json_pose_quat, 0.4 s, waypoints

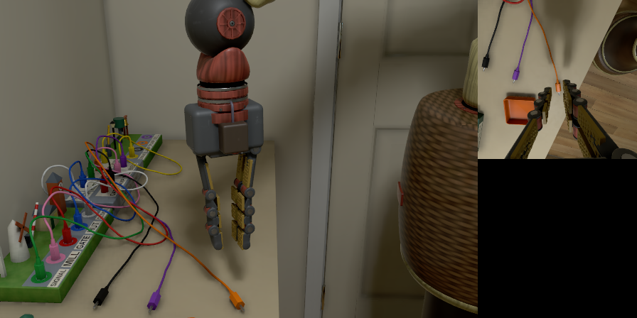R 472 345 103, -3 4 -100, -86 -51 0, 21. Base. Camera 342 902 433, 19 -91 -36, -98 -20 -1
{"arm": {"position": [0.472, 0.345, 0.103], "rotation": [0.011, -0.869, 0.494, 0.023], "gripper": 0.021}, "base": [0.000, 0.000, 0.000]}

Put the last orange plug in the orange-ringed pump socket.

{"arm": {"position": [0.468, 0.354, 0.024], "rotation": [0.018, -0.886, 0.462, 0.039]}}
